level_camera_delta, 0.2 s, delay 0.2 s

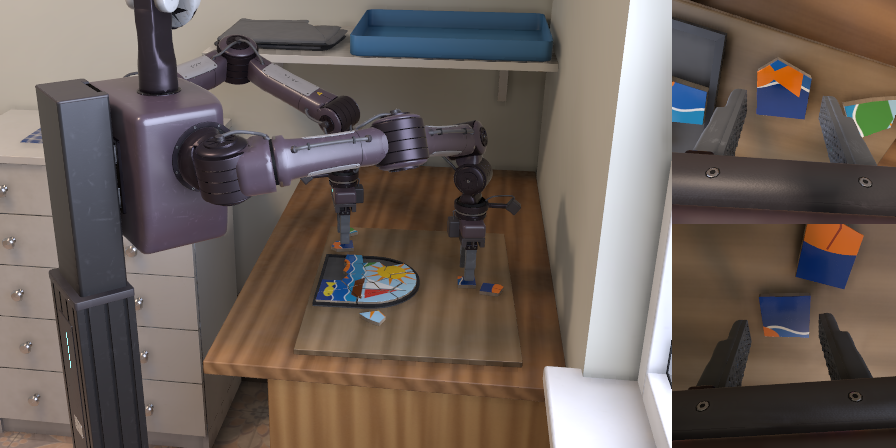R 275 833 1704, 0 100 0, 1 0 -100, 51. L 15 833 1890, 0 100 0, -9 0 100, 55. Base. Camera 883, 0 39 92, 100 0 0

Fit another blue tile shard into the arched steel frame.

R500500500 L500514499500501500500 B500500500
